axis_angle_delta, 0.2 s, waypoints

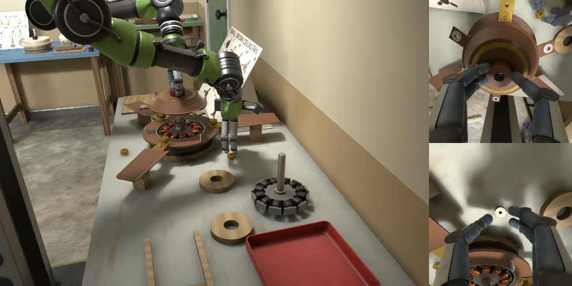R 558 -87 44, -2 -4 -100, -41 -91 5, 26, tips 0 -22 145, 12 21 147, -12 22 147. L 432 24 188, 1 2 -100, -5 -100 -2, 33, tips 0 25 145, 12 -24 146, -12 -25 146. Base. Camera 312 -995 526, 19 87 -45, 97 -23 -4

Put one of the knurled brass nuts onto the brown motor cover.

right position: -0.1 0.1 -0.9; gripper: 2.7; thumb: 0.0 0.0 0.0; index: 0.0 0.0 0.0; middle: 0.0 0.0 0.0
left position: 0.0 0.0 -0.5; rotation: 0.44 -0.54 0.72 0.3; gripper: 1.8; thumb: 0.0 -3.1 -1.4; index: 0.0 2.6 -1.1; middle: 0.0 2.5 -0.9
base: 0.0 0.0 0.0
